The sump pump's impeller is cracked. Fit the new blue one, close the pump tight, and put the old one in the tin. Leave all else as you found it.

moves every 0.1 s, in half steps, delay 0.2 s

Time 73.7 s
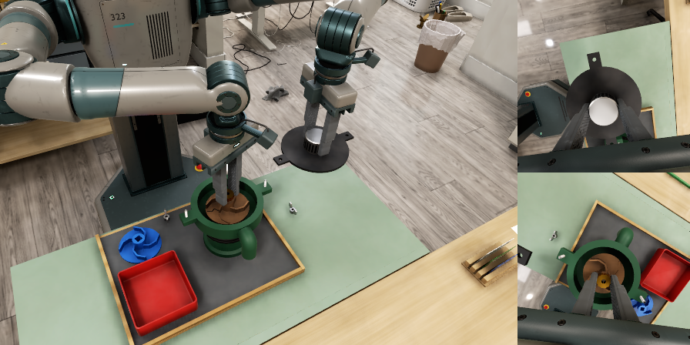C545 R491656384500600500436500423026e405589380 L539645416500600500545500411053e567579497

R497496502500356500500e504512500
R497496502500356500500
R498496501500356500500
R498496501500356500500
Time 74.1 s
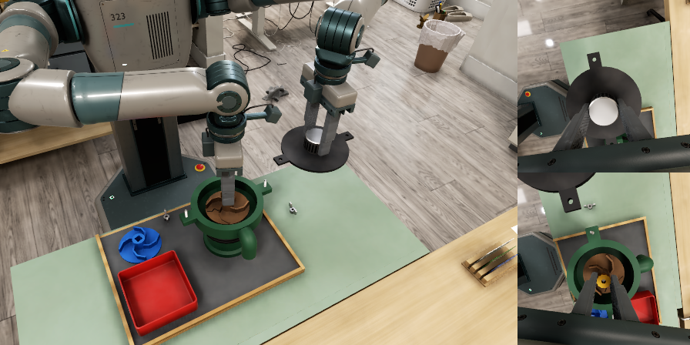C545 R491656384500600500513500401026e405592379 L539644416500600500545500411053e567579497

R498496501502356499500
R498496501502356499500
R497496499500354500500
R497496499500354500500
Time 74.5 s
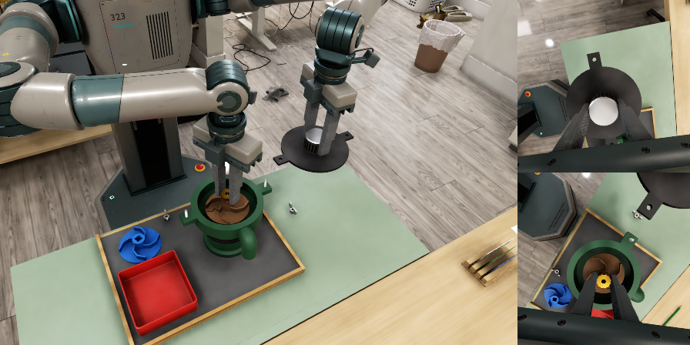C545 R491656384500600500587500451026e406594379 L539644416500600500545500411053e567579497

R497496499500356500500
R498496501500356500500
R498496501500356500500
R498496501500356500500e508504502
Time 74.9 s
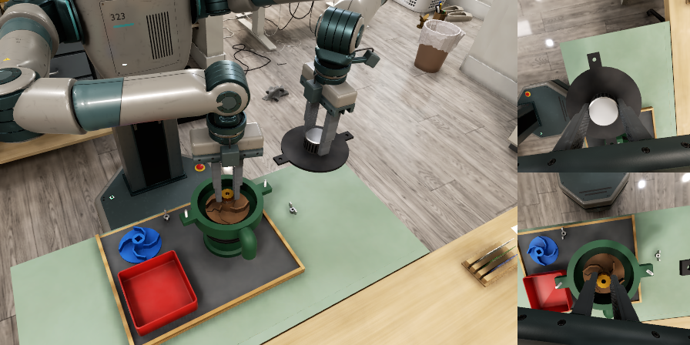C545 R490656384500600500595500532026e406596379 L539644416500600500545500411053e567579497

R498496501500358500500
R498496501500388500500
R498496501499432498500
hold
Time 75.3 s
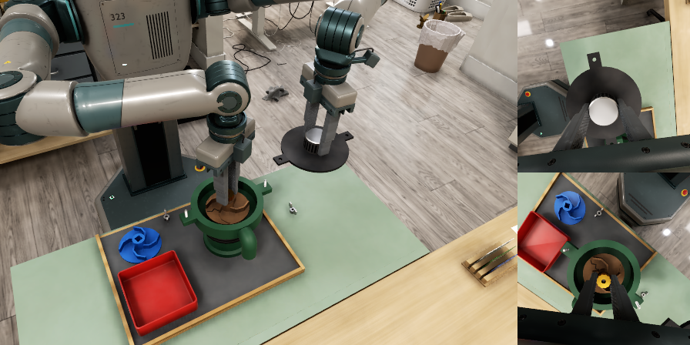C545 R490656384499600500550500587026e406597379 L539644416500600500545500411053e567579497

hold
hold
hold
R498496501500500500510
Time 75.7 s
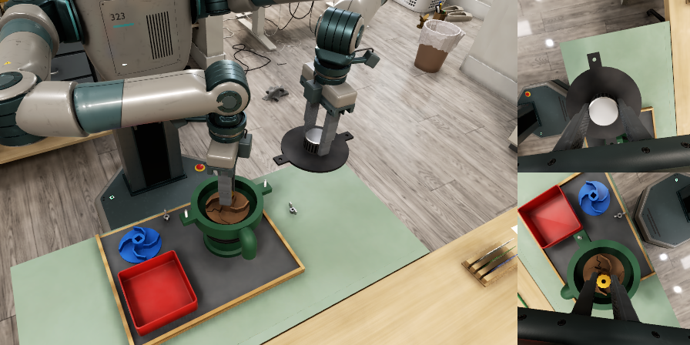C545 R490656384500600500512500599026e406598379 L539644416500600500545500411053e567579496

R498496501500500500509
R498498501
hold
R497500502500514500500
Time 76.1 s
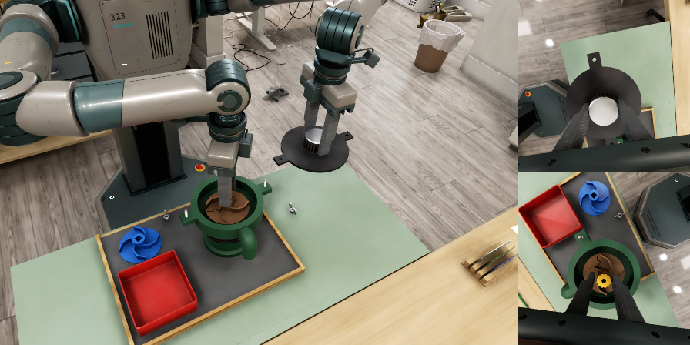C545 R491656384499600500512500599035e406597379 L539644416500600500545500411053e567579497

R497498502500556500500
R497498502500598500500
R498498501499628498500
R497498499499640498500
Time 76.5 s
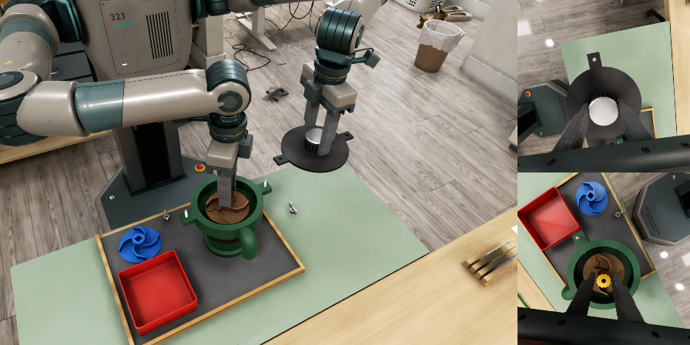C545 R491656384499600500516500599035e406597379 L539644416500600500545500411053e567579497

R497498499500644500500
R496498500500644500500
R497498502500644500500e501490502
R497498502500644500500
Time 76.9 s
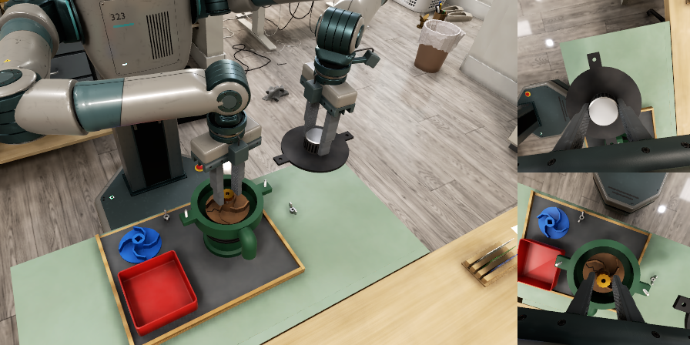C545 R491656384500600500583500556035e406596379 L539644416500600500545500411053e567579497

R498498501500644500500
R498498501500644500500
R498498501499644498500
R498498501499644498500
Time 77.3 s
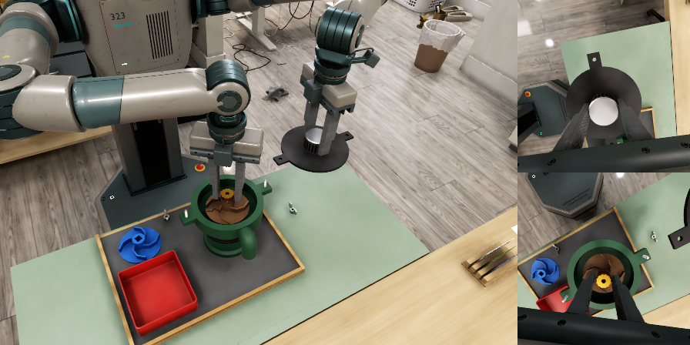C545 R491656384500600500597501477035e406594379 L539644416500600500545500411053e567578496

R497498502499644498500e499484503
R496498500500644500500
R496498500500644500500
R498496501500644500500
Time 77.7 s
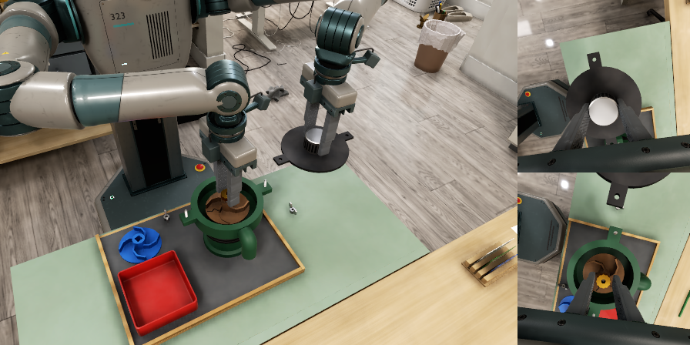C545 R491656384500600500549500413035e406592379 L539645416500600500545500411053e567578497

R498498501500644500500
R498498501500644500500
R497498502500644500500
R497498502499644498500
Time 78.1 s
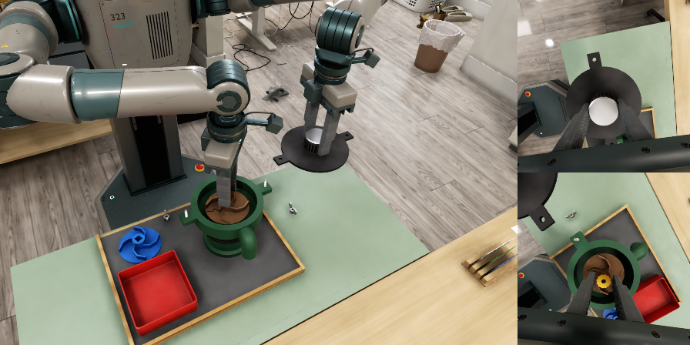C545 R491656384500600500469500405035e406589380 L539644416500600500545500411053e567579497

R497496502499644498500
R496498500500632500500
R496498500500590500500e505488504
R498498501500546500482
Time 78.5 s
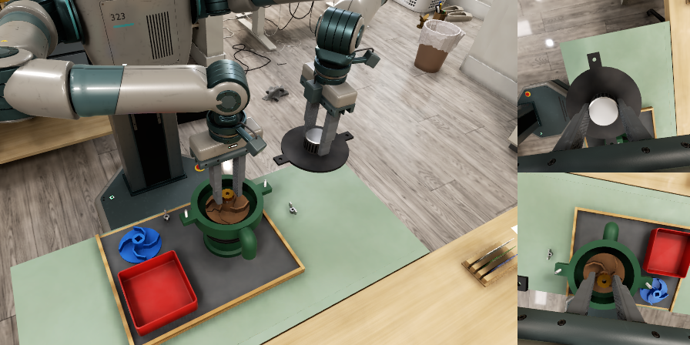C545 R491656384500600500409500458035e405587380 L539644416500600500545500411053e567579497

hold
hold
hold
R498498501500486500500
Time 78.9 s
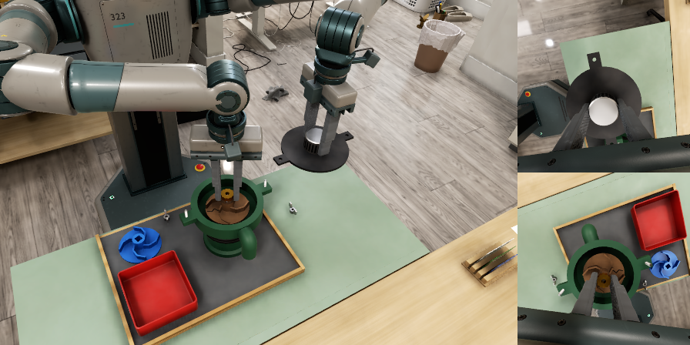C545 R491656384500600500400500497026e405585381 L539644416500600500545500411053e567579496

R498498501500446500500
R498498501500402500500
R498498501500372500500
R498498501500360500500
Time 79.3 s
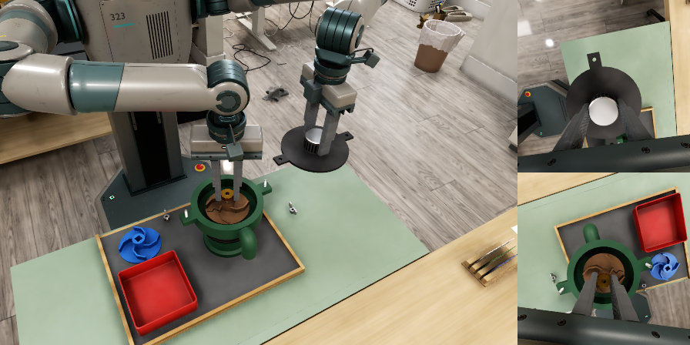C545 R491656384500600500401500488026e405585381 L539644416500600500545500411053e567579496

R498498501500358500500
R498498501500356500500
R498498501500356500500
R498498501500356500500e502512499
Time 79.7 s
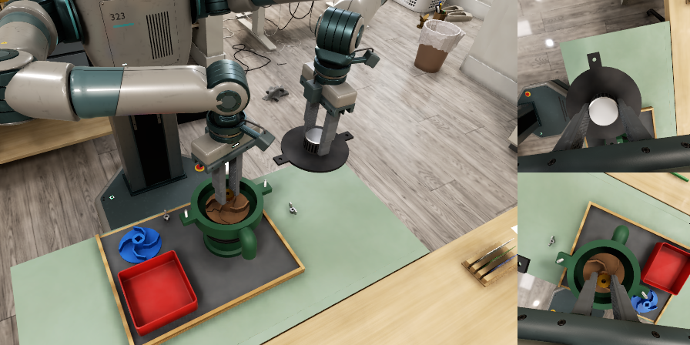C545 R491656384500600500429500430026e405589380 L538644416500600500545500411053e567579497

R498498501500356500500
R498498501500356500500
R498498501502356499500
R498498501502354499500
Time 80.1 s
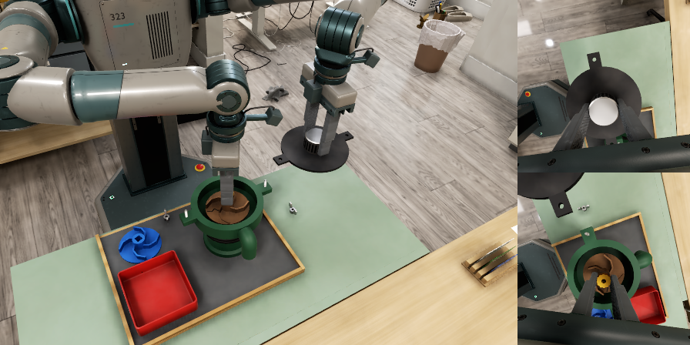C545 R491656384500600500513500401026e405591379 L538644416500600500545500411053e567579497

R498498501502354499500
R498498501500356500500
R498496501500356500500
R498496501500356500500
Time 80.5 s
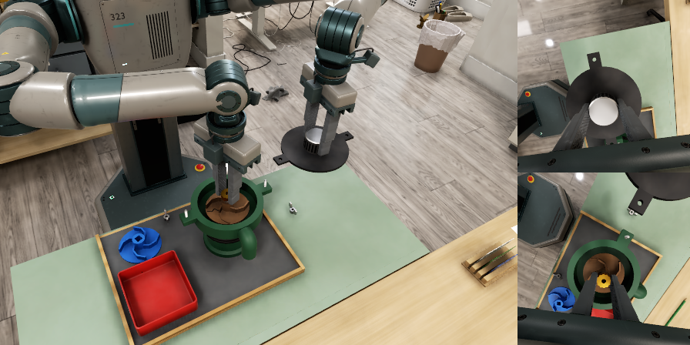C545 R491656384500600500576500435026e406593379 L539644416500600500545500411053e567579497

R498496501500356500500
R498496501500356500500
R498496501500356500500
R498496501500356500500
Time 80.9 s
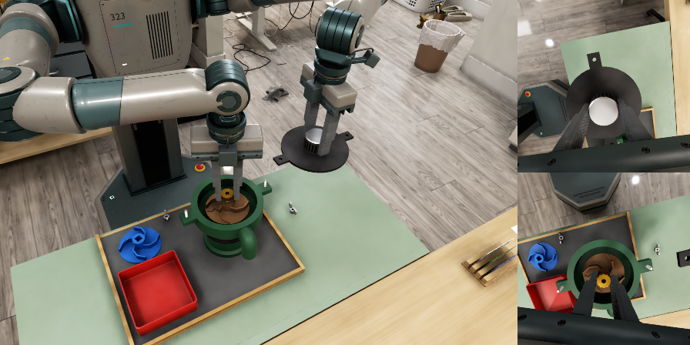C545 R491656384500600500598500522026e406596379 L539644416500600500545500411053e567579497

R498496501500356500500
R498496501500368500500
R497496502500410500500
hold
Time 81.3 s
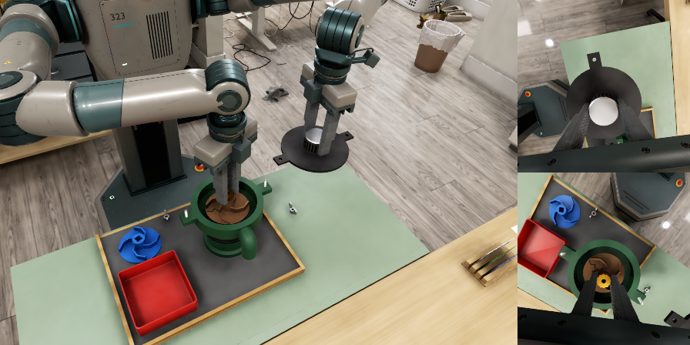C545 R491655384500600500550500587026e406598379 L539644416500600500545500411053e567578497

R497494502500484500500
hold
hold
hold
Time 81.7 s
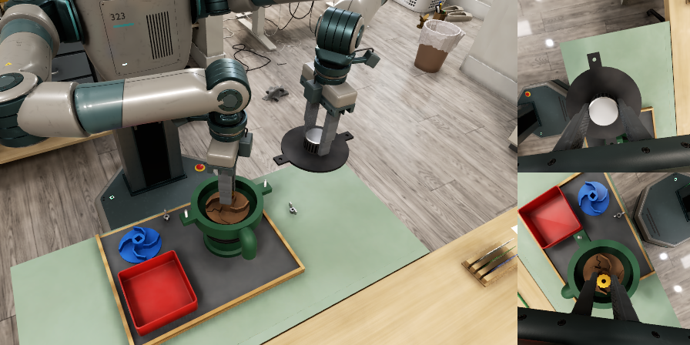C545 R491655384499600500514500599026e406598379 L539644416500600500545500411053e567579497

R498490501
R498482501
R498472501
R496466498499502498500
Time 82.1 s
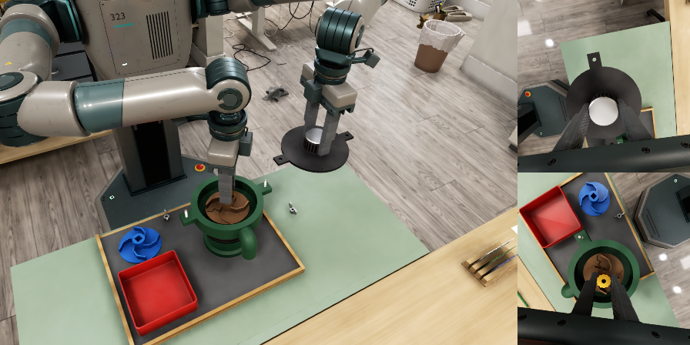C545 R491654384499600500513500599026e407598379 L539644416500600500545500411053e567579497

R496460486499514498500e498474504
R494458466500532500500
R493470437500556500500
R490484408500578500500
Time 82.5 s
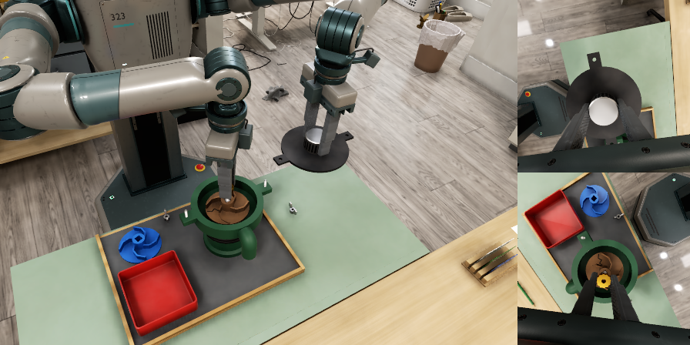C545 R491649383500600500516500599026e406595379 L539644416500600500545500411053e567579497

R489496379500600500500
R488508361500612500500
R488540370497612499500
R489582395497600499500
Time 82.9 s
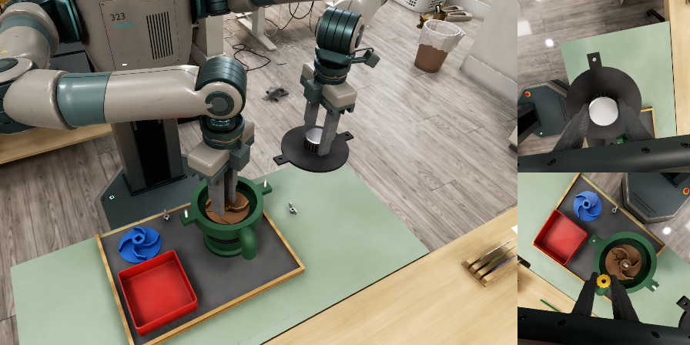C545 R489647367499600501558499581026e406592380 L539644416500600500545500411053e567579497

R492622435497568499500
R495642468
R497646490497512499500
R497636499
